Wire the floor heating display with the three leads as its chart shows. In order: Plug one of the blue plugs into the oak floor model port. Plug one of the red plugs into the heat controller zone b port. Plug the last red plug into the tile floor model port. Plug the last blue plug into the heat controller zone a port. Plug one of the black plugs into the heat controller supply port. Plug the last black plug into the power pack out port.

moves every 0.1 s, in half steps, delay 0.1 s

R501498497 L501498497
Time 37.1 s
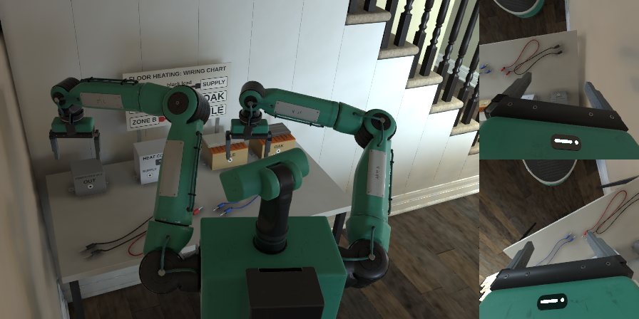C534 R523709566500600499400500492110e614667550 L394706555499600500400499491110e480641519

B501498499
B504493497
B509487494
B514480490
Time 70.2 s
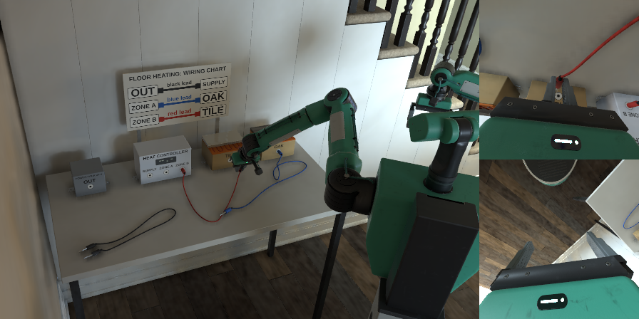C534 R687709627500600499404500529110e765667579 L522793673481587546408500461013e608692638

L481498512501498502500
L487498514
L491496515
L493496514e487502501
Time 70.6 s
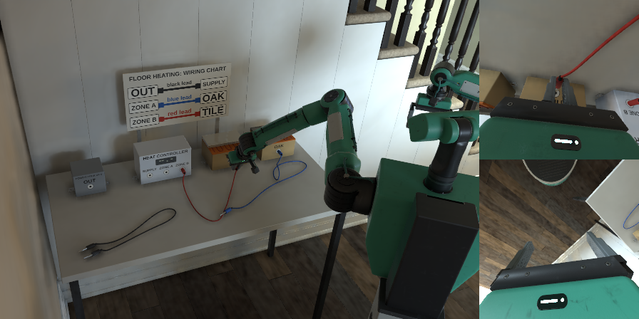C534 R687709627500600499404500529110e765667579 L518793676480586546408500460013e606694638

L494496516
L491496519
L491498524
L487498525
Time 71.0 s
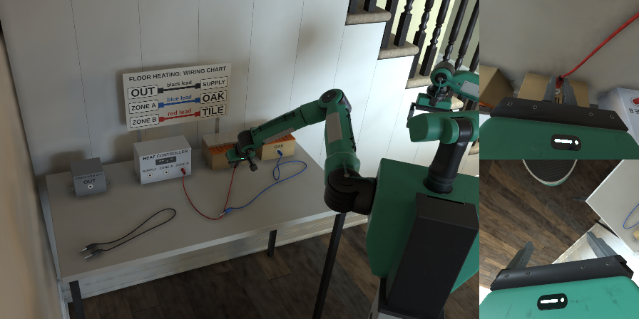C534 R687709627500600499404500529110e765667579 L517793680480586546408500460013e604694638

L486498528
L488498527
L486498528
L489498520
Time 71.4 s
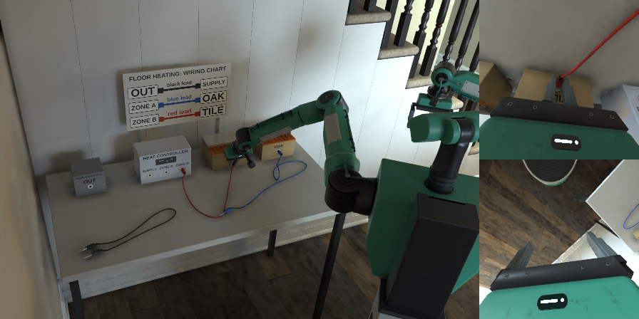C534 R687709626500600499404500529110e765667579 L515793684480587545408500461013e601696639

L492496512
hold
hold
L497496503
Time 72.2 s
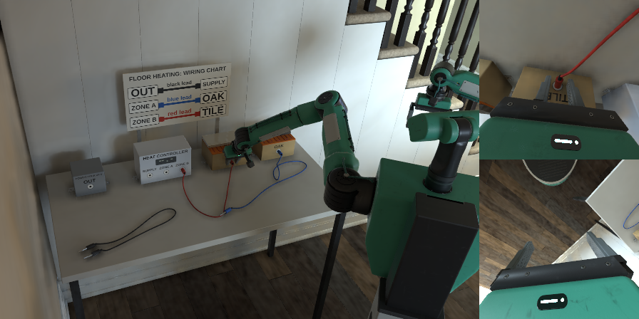C534 R687709627500600499404500529110e765667579 L514793685480586546408500461032e601696639

L504492494
L507478486e505482496
L509460476500496500500e514466492
L509446461500482500500e531456487
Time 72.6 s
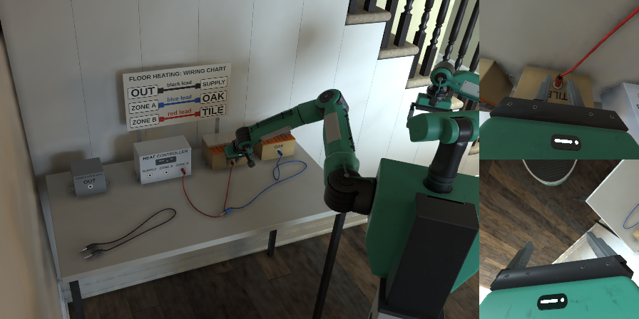C534 R687709627500600499404500529110e765667579 L515792684480586547408500460032e602694639

L508446447500464500500e546458485
L501458432500454500500e544466485
L496472425498448501500e540474487
L492484421498446501500e530482489
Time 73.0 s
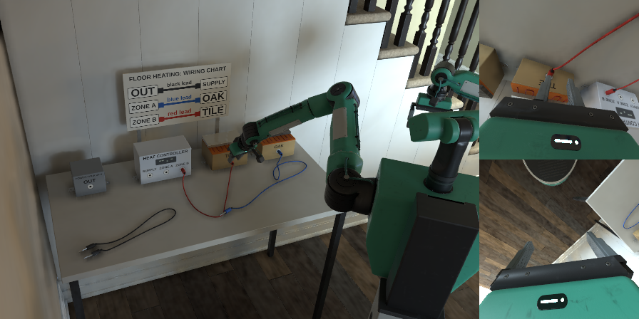C534 R687709627500600499404500529110e765667579 L516781672468586540422500438032e609685636

L491488419500446500500e524484490
L490488417500446500500e519484489
L493488418500446500500e516486491
L495488417498446501500e517490493
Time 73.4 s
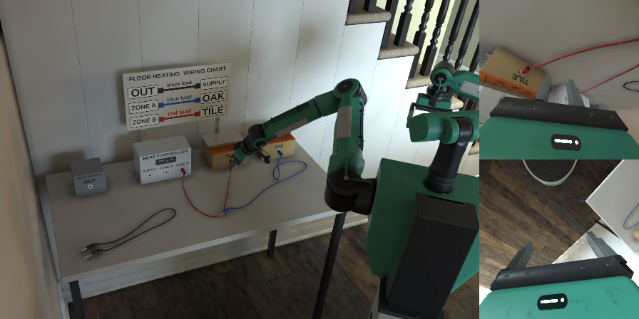C534 R687709627500600499404500529110e765667579 L514779655456586525451501413032e615681633

L494490415498446501500e515496496
L494490415500446500500
L495490417500446500500
L495490417500446500500
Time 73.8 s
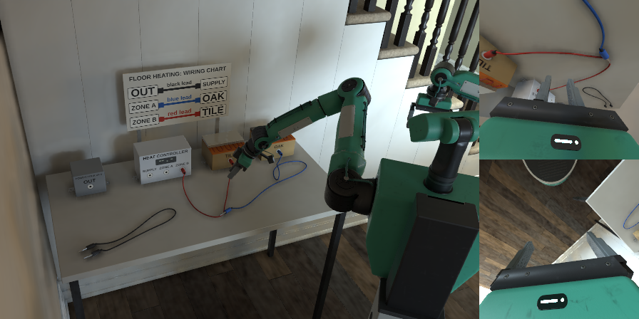C534 R687709627500600499404500529110e765667579 L512777639450586507488501401032e617679632

L497492416500446500500
L497502418500444500500
L497516423498444501500e503566518
L498538435498446501500
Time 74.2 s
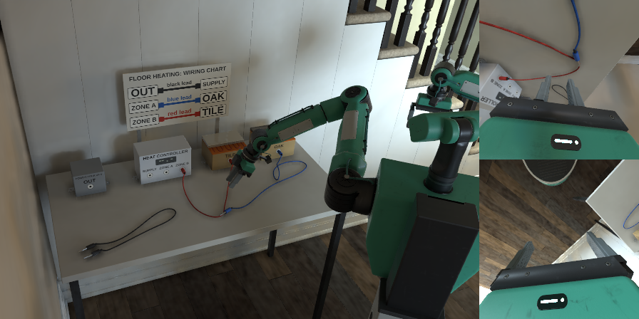C534 R687709627500600499404500529110e765667579 L512776624451587489523501403032e621687634

L500554450500446500500
L503562471500450500500
L504558483500454500500
L503544492500466500500e486552508
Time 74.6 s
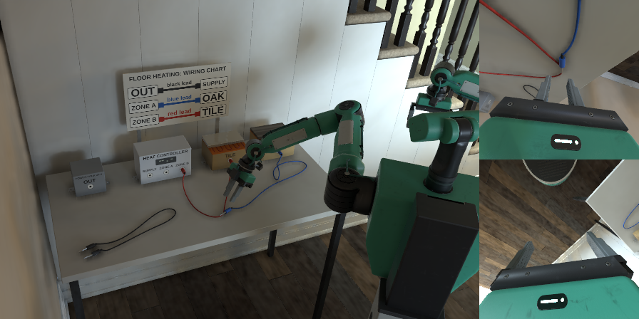C534 R687709627500600499404500529110e765667579 L512789613460586469561500421032e619704638

L502526495502480499500e491530504
L501510497502490499500e501514502
Le500510500
hold
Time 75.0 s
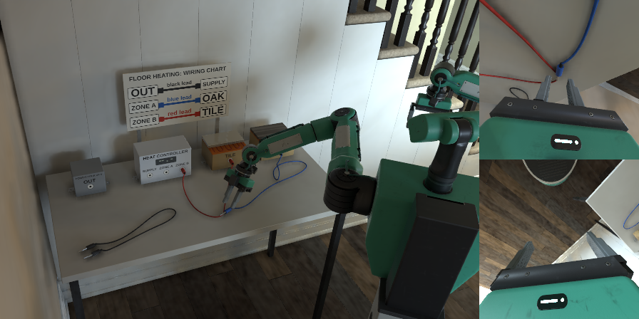C534 R687709627500600499404500529110e765667579 L512794613465587464571500430032e617712639

L501498497
hold
hold
L501506497501500502500
L501516497
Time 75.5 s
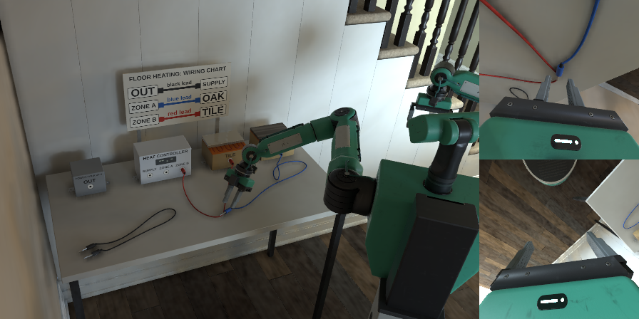C534 R687709627500600499404500529110e765668579 L512794613465587464571500430032e617712639

L499524498
L499524498
L501520497
L501512497
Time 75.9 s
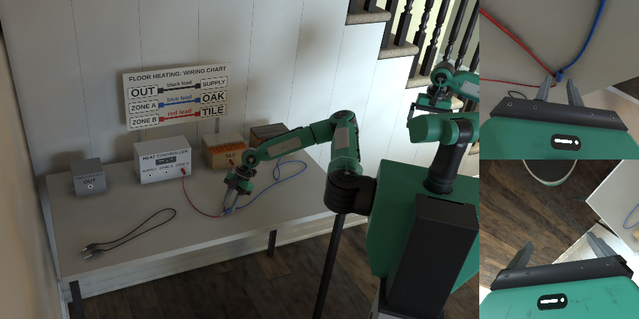C534 R687709627500600499404500529110e765668579 L512798613465587464572501430032e616715639

hold
L502498499500500500468
hold
hold
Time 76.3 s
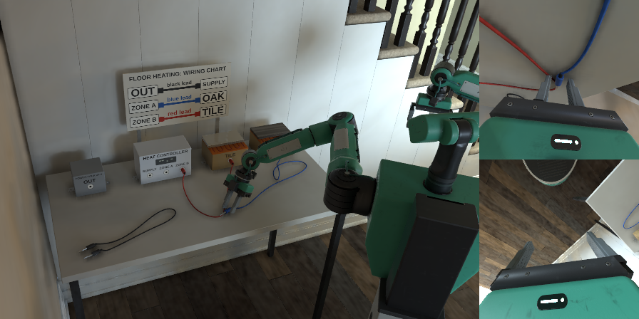C534 R687709627500600499404500529110e765668579 L512800613465587464572500430029e616717639

hold
hold
hold
L501476497e502482499
L499452498500504500500
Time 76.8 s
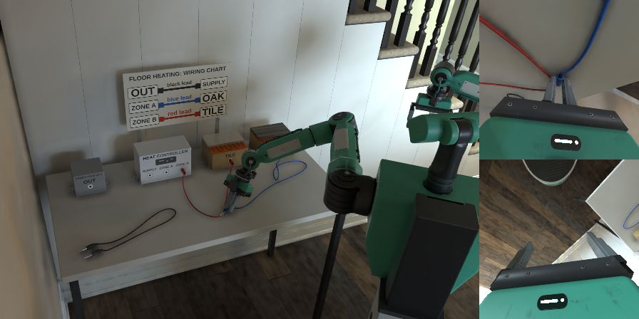C534 R687709627500600499404500529110e765668579 L512800613465586464572500430013e616717639

L494434502500520500500
L489428505500540500500
L476428510500550500500e496416491
L464438518500552500500e476412491
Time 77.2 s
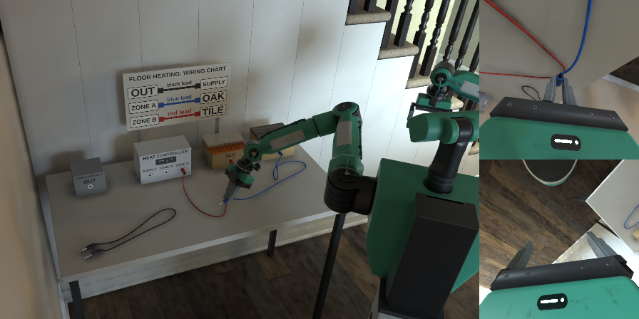C534 R687709627500600499404500529110e765667579 L510789614460587470560500420013e618706639

L449454524500554500500
L437468530500556500500
L433482531500554500500
L432490534500554500500
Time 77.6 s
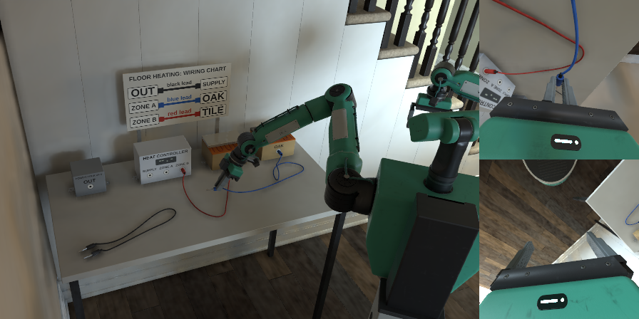C534 R687709627500600499404500529110e765667579 L498778620451587489521500402013e608687636

L432496534501556502500e401444477
L434498533501556502500
L434498533500556500500
L434498535500556500500
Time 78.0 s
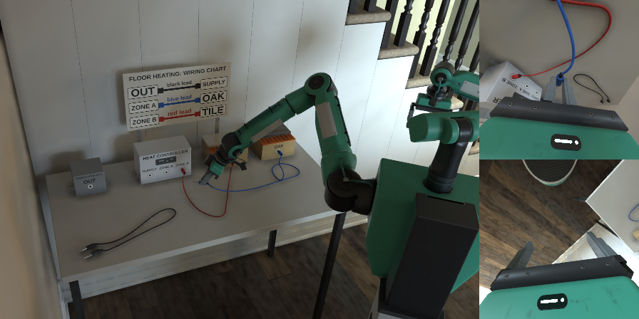C534 R687709627500600499404500529110e765667579 L484778627450586509482500402013e588676632

L436500534502554499500
L435498532502554499500e420514487
L435502532500556500500e416518482
L438506533501556502500
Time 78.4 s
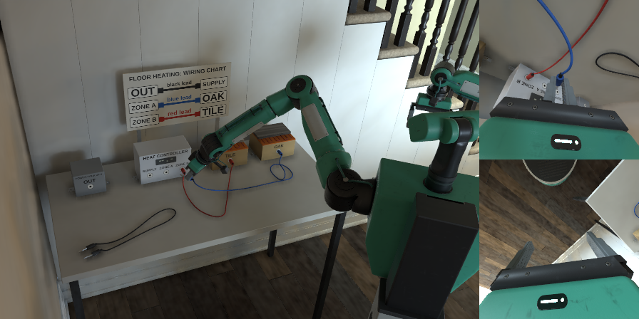C534 R687709627500600499404500529110e765667579 L472778634457587525450500414013e571678630

L442518532503554501500
L450528530502552499500
L463540525500552500500
L474544520501546502500e433542477
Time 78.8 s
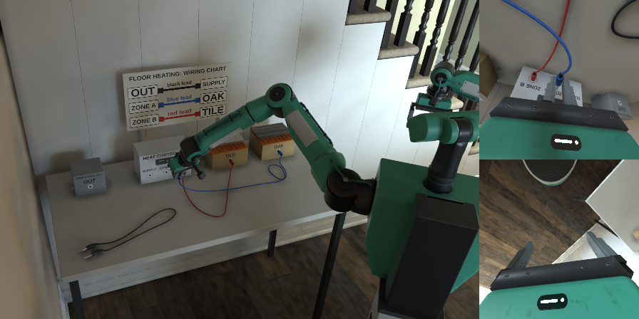C534 R687709627500600499404500529110e766667579 L458783642472587541417500444013e554685625

L488540512501530502500e453532483
L496528506500514500500
L503514501
L504504498
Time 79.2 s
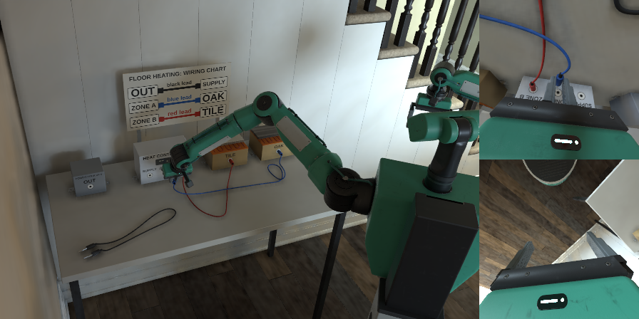C534 R687709627500600499404500529110e766667579 L455791644480587546408499461013e544692622

hold
L501498497
hold
L501498497502502499500
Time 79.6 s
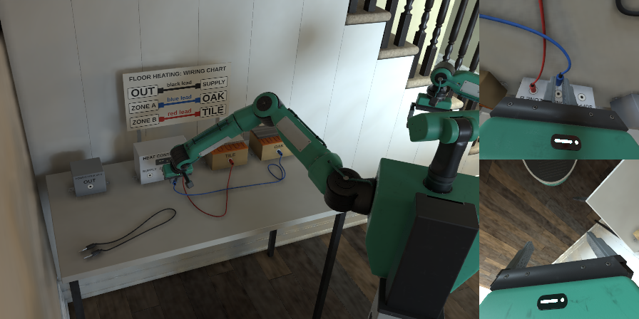C534 R687709627500600499404500529110e766667579 L455792644480587546408500460013e543692622

hold
L501496497500500500500
hold
hold
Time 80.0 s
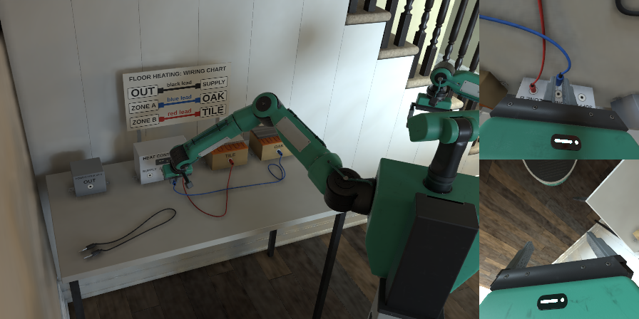C534 R687709627500600499404500529110e766667579 L455792644480587546408500461013e543692621

hold
L494496502
L486496508
L483496512503500501500
L484498513
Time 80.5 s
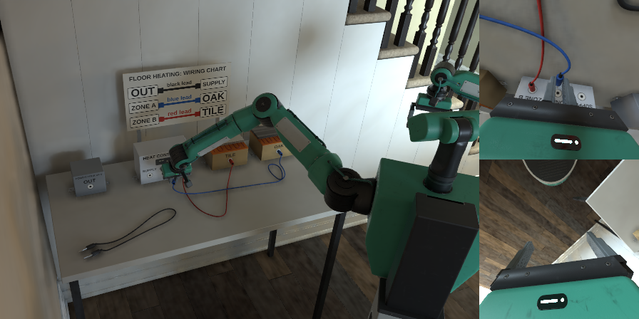C534 R687709627500600499404500529110e766667579 L454792646480587546408500461013e542693621

L487496514
L491496515
L494496516
L494496516
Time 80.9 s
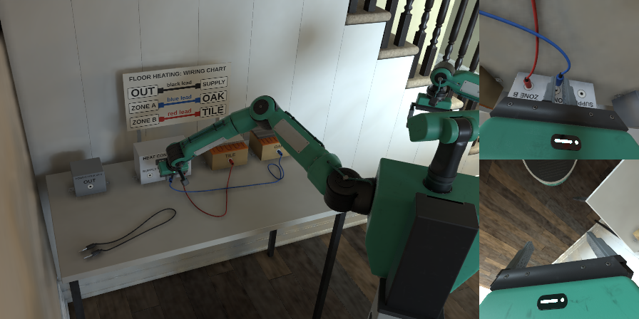C534 R687709627500600499404500529110e766667579 L451792648480586547408500461013e541696621

L493498518
L491496524
L490496526
L487496530
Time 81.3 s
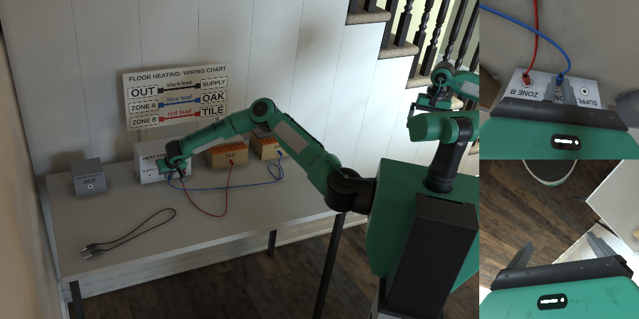C534 R687709627500600499404500529110e766667579 L449792653480586546408500461013e540698621

L488496527
L487496530
hold
L493496514
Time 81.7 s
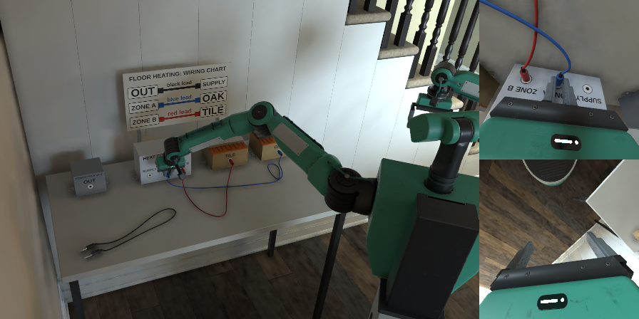C534 R687709626500600499404500529110e766667579 L447792657481587545408500461013e539702621

hold
hold
L498496505e498490496
L501496497503500503519
L503496497
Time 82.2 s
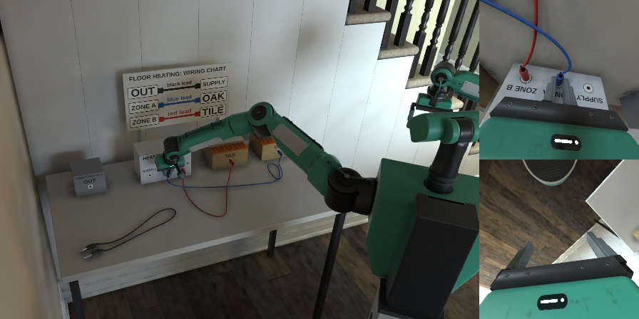C534 R687709627500600499404500529110e765667579 L447792657481587545408500461013e539701621

hold
hold
L502492495
L505478487
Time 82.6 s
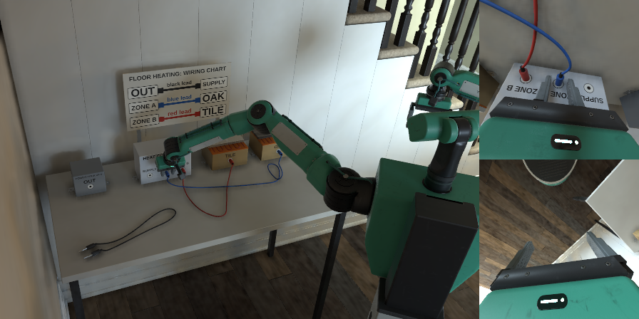C534 R687709627500600499404500529110e766667579 L447792657481587546408500461032e539700621

L509462476501496502500
L510446458500482500500
L511440439500466500500
L505454421500456500500e537456510
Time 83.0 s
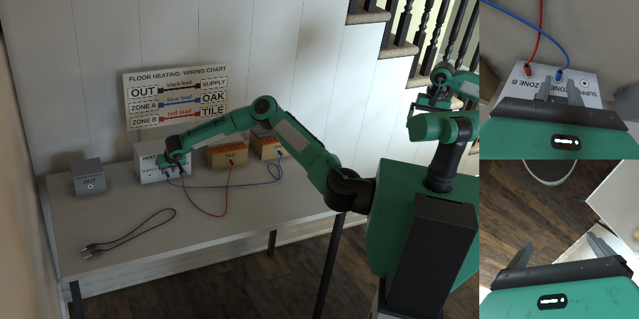C534 R687709627500600499404500529110e766667579 L448785653478586545410500456032e543694622

L501472412500452500500
L498484405499448498500
L498486405499448498500
L498486405498450501500e518492507
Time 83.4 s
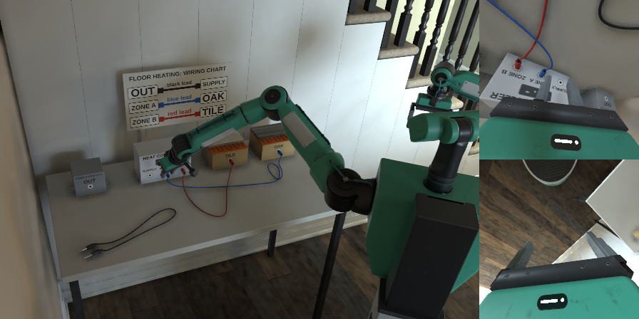C534 R687709627500600499404500529110e766667579 L449779635464586536430501429032e550687624

L498486405498450501500e513494505
L500488409499452498500e511498506
L499488418499456498500e509504507
L500492439500468500500e506504504
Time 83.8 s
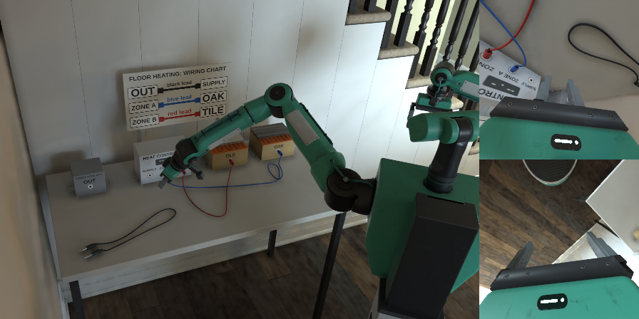C534 R687709627500600499404500529110e766667579 L448776619455587522456500410032e553685625

L500494461498480501500e506504504
L502496480500490500500
L502496490500496500500
hold
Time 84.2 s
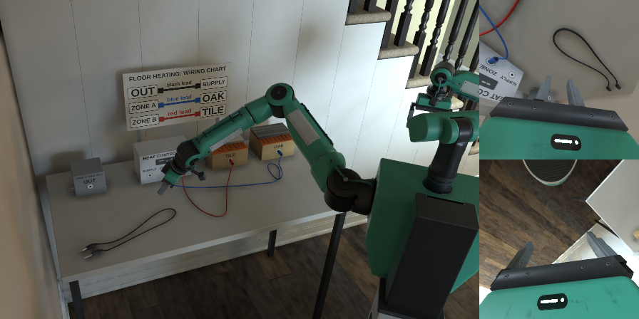C534 R687709627500600499404500529110e766667579 L448775607452587512476500403032e553685625

hold
L502498499
B497507500
B492519500
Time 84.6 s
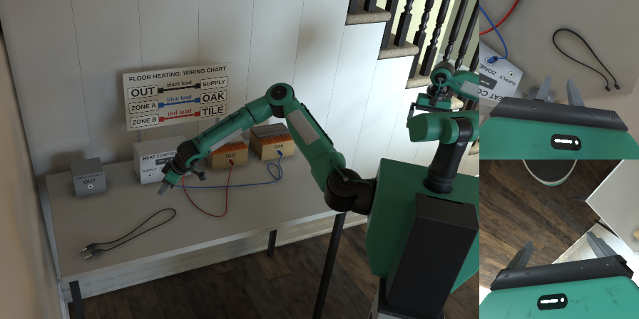C534 R687709627500600499404500529110e766667579 L448775607452587512476500403032e553685625

B486532499
B481543499
B478551500
B476557500
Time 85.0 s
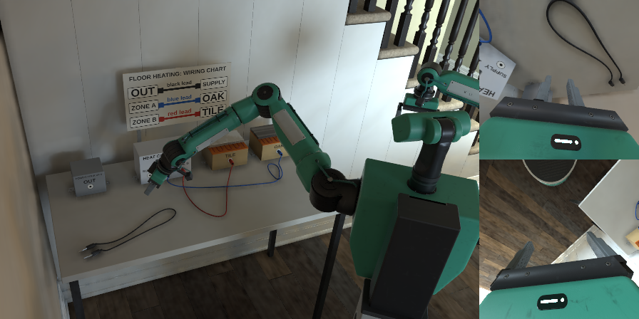C534 R671709625499600499404500529110e753667577 L433775605452587512476500403032e541685623

B475557500
B476554500
B480547500
B484538500
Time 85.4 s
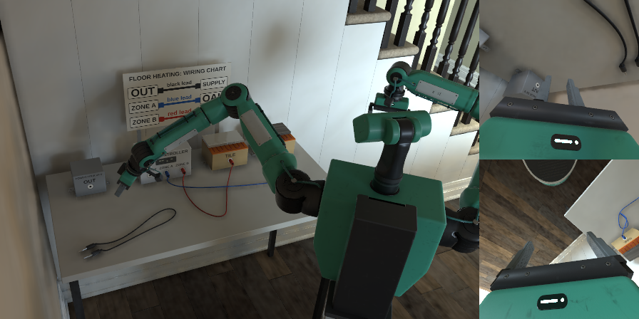C534 R645709622500600499404500529110e727667574 L407776603452587512476500403032e515685620

B488527500
B494513500
hold
hold
